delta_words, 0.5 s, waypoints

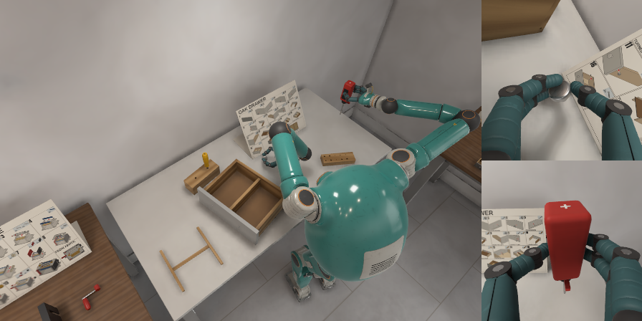R 535 1068 1231, -59 29 75, 78 -3 62, 34, tips 0 -21 142, 12 30 148, -12 30 148. L 112 1345 1021, -81 51 28, -4 -53 84, 17, tips 0 19 145, 12 -7 142, -12 -22 147. Base. Camera 1403, -1 80 60, 100 2 0

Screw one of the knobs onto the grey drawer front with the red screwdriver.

R right 0 close 15t500539475i500460483m500460484 L right 6 down 10 tipnear 24 cw 23 tipleft 15 close 15t500487495i500500500m500520493 B500500500
